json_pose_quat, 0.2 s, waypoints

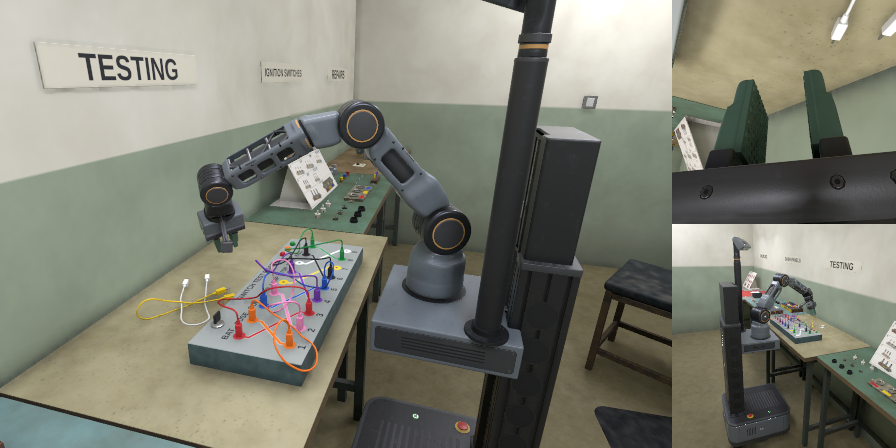R 571 126 137, 18 -41 -89, 69 70 -18, 29. Base. Camera 35 958 532, 27 -90 -34, -96 -29 2
{"arm": {"position": [0.571, 0.126, 0.137], "rotation": [0.164, 0.353, 0.907, -0.162], "gripper": 0.029}, "base": [0.000, 0.000, 0.000]}

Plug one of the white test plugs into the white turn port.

{"arm": {"position": [0.597, 0.131, 0.123], "rotation": [0.227, 0.381, 0.876, -0.188]}}
